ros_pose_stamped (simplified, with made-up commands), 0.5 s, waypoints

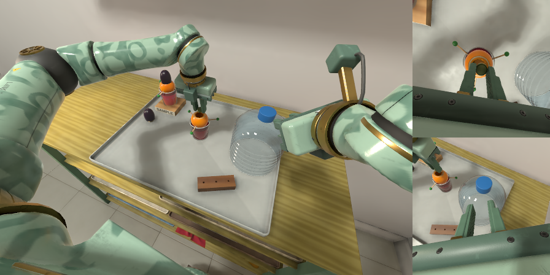R 443 -2 263, 69 38 -62, 62 -75 24, 24. L 540 253 143, 22 1 -98, 4 -100 0, 20. Base. Head 26 48. Camera 145 35 492, 60 30 -74, 44 -90 0
right_pose: {position: {x: 0.4433, y: -0.0017, z: 0.2625}, orientation: {x: -0.828, y: -0.353, z: -0.434, w: 0.042}}
right_gripper: {position: 0.0239}
left_pose: {position: {x: 0.5401, y: 0.2533, z: 0.1426}, orientation: {x: -0.994, y: -0.020, z: -0.110, w: 0.004}}
left_gripper: {position: 0.0195}
base: {forward: 0.0000, left: 0.0000, turn_left: 0.000}
head: {pan: 0.456, tilt: 0.835}

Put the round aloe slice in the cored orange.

right_pose: {position: {x: 0.4434, y: -0.0016, z: 0.2625}, orientation: {x: -0.828, y: -0.353, z: -0.434, w: 0.042}}
left_pose: {position: {x: 0.5378, y: 0.2566, z: 0.1242}, orientation: {x: -0.994, y: -0.020, z: -0.110, w: 0.004}}
left_gripper: {position: 0.0177}
